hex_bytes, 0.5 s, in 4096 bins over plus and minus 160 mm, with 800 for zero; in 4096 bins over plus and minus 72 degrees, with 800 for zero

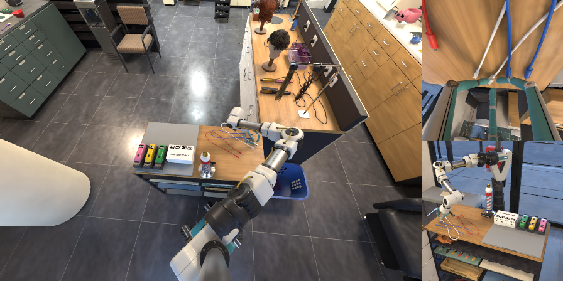R 325 999 557, 56 79 -26, 61 -17 78, 21, tips 0 -17 199, 15 9 200, -14 9 199. Base. Head -42 60. Camera 1025, 0 87 49, 100 0 0

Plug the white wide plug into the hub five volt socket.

82A7F98337FE7F5803DFF800800800800800800800800800800800800800800
